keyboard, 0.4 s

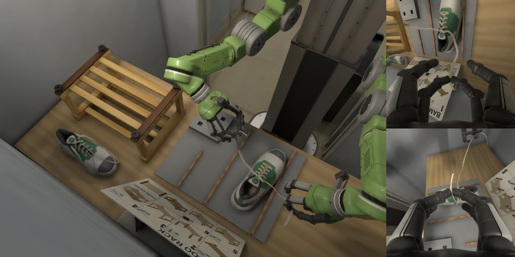R 101 749 410, 66 60 -45, -64 13 -75, 0, tips 18 -3 143, 18 8 144, -18 31 147, -18 -38 147. L 239 753 187, -36 91 22, 73 42 -54, 53, tips 18 38 147, 18 -31 147, -18 -6 143, -18 6 143. Base. Camera 1024, -4 87 49, 100 4 0

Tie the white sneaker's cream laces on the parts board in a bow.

R> d18 r21 s31 i18 e19 l10 L> a29 r7 w1 k7 e13 j1 x1
